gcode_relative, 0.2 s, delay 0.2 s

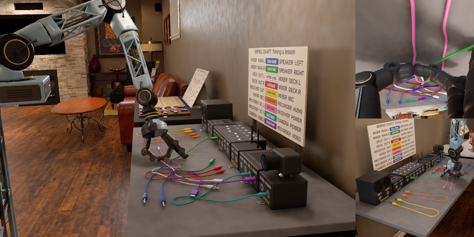R 602 -109 20, 8 -43 -90, 99 -8 13, 0, tips 0 -12 158, 30 106 172, 0 6 161, -30 100 174. Camera 285 -1398 469, 29 94 -20, 95 -30 -3

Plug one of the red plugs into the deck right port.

G91 G1 X-0.8 Y0.2 Z0.6 A0.0 B0.0 C0.0 S0.1
M100 (thumb) 0.0 -3.0 2.0
M100 (index) 0.0 0.8 -1.5
M100 (middle) 0.0 6.1 4.2
M100 (ring) 0.0 1.5 -1.2
